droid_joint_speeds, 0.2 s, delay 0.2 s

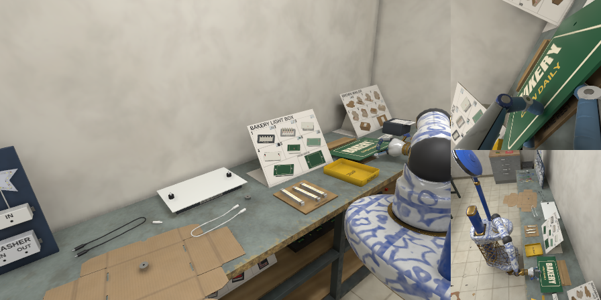R joints 67 83 -7 53 109 74 44, 510 -563 62, 99 -4 -11, -11 1 -99, 79, tips 0 21 119, 48 36 147, -48 38 145. Torso joints 585. Base. Camera -170 710 594, 82 -45 -36, -52 -85 -10

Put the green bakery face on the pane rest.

[0.00, 0.02, 0.00, -0.03, 0.00, -0.01, 0.01, 0.56, 0.000, 0.000, 0.000, 0.000, 0.000, 0.000, 0.000, 0.000, 0.000, -0.001, 0.000, 0.000, 0.00]
